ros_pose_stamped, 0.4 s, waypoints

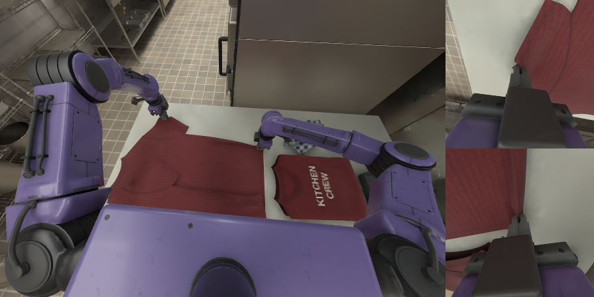R 483 -147 24, 7 1 -100, 100 1 7, 5. L 604 359 52, 7 0 -100, -100 -1 -7, 4. Base. Head 5 62. Camera 115 6 673, 47 4 -88, 9 -100 0
right_pose: {position: {x: 0.4834, y: -0.1472, z: 0.0243}, orientation: {x: 0.704, y: 0.709, z: 0.026, w: 0.023}}
right_gripper: {position: 0.0049}
left_pose: {position: {x: 0.6040, y: 0.3587, z: 0.0516}, orientation: {x: -0.709, y: 0.705, z: -0.024, w: 0.025}}
left_gripper: {position: 0.0037}
base: {forward: 0.0000, left: 0.0000, turn_left: 0.000}
head: {pan: 0.088, tilt: 1.083}

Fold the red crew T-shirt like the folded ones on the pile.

right_pose: {position: {x: 0.4709, y: -0.1473, z: 0.0408}, orientation: {x: 0.702, y: 0.707, z: 0.062, w: 0.057}}
right_gripper: {position: 0.0048}
left_pose: {position: {x: 0.5699, y: 0.3585, z: 0.1036}, orientation: {x: -0.708, y: 0.701, z: -0.058, w: 0.058}}
left_gripper: {position: 0.0042}
